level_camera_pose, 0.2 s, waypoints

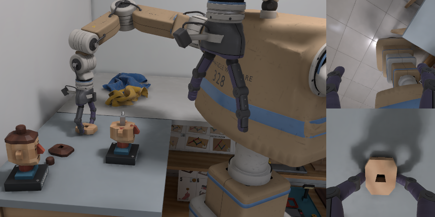R -257 497 1033, 0 100 0, 28 0 96, 49, tips 0 -33 146, 0 33 146. L 100 201 515, 0 100 0, -46 0 89, 126, tips 0 75 146, 0 -74 147. Base. Camera 1299, 2 37 93, 100 -4 0
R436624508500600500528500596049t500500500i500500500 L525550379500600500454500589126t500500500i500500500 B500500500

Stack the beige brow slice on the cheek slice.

R437619507500600500545500589035t500518496i500475493 B500500501
